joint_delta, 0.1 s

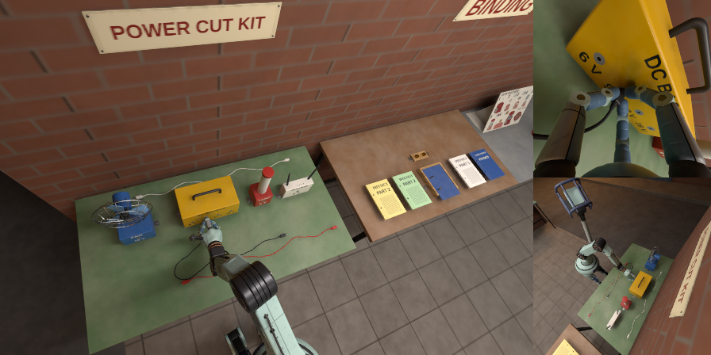R joints -9 36 117 20 -46 54, 611 47 60, 88 -10 -47, 12 -90 41, 10, tips 0 -13 146, 11 7 145, -12 8 145. Torso joints 240. Base. Camera 232 159 1256, 35 -35 -87, -45 -88 17

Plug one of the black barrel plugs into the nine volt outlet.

R499500503501494501490t499517490i500500500m517478484 B500500500
